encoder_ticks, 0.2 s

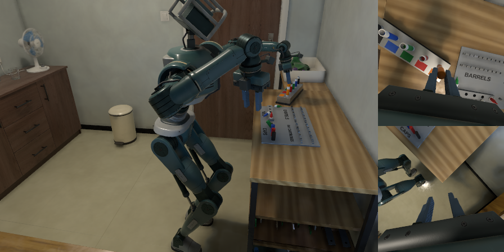R joints 119 75 -86 110 -67 107 -24, 368 -336 1112, 8 16 -98, 91 -42 1, 36. L joints 89 81 -86 95 -95 80 23, 463 480 944, 24 3 -97, 13 -99 0, 18. Torso joints 352. Base. Camera 488 -1220 1486, -33 83 -45, 93 35 -5
3397,2899,1069,3298,1291,3271,1777,36,3059,2965,1074,3133,967,2963,2307,18,352,0,0,2048

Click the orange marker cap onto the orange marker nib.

3397,2893,1068,3294,1290,3271,1779,36,3038,2960,1062,3122,965,2938,2303,0,352,0,0,2048
